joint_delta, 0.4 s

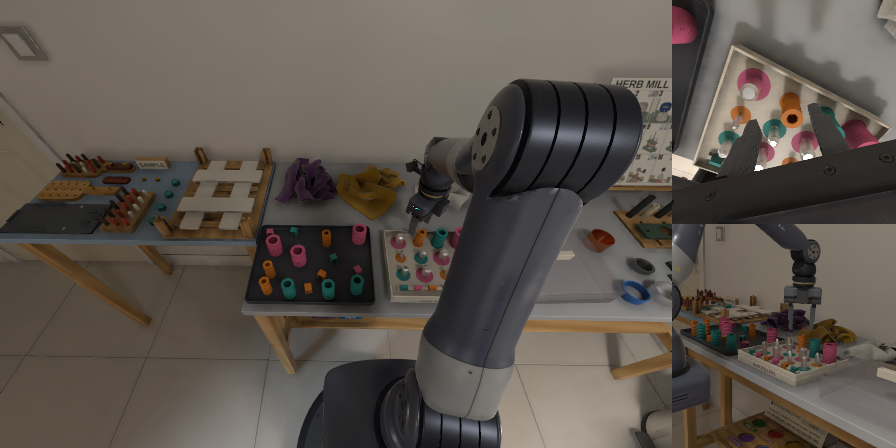R joints 9 32 90 0 57 -52, 490 -72 902, 0 0 -100, 68 -73 0, 52. Torso joints 451. Base. Head 0 50. Camera 17 153 1473, 64 0 -77, 0 -100 0

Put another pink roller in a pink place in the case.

R392498480500523608504 B500500500
